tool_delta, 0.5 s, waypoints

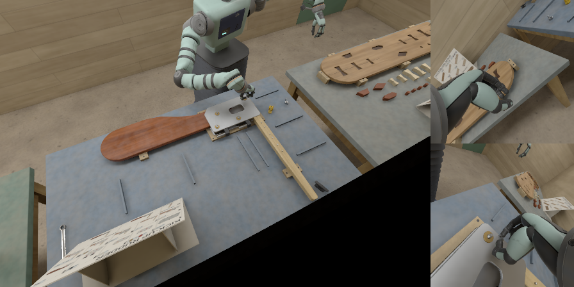R 146 783 748, 0 100 0, 91 0 42, 3, tips 15 28 90, 15 49 91, 5 37 53. L 572 695 1165, 0 100 0, -46 0 89, 12, tips 13 -27 104, 18 -52 105, 3 -52 105. Base. Camera 845, -2 85 52, 100 3 0

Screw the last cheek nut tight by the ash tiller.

R502501502500500500497t501506498i501495497m500500501 L500500500500500500501t500500500i500500500m500500500 B500500500
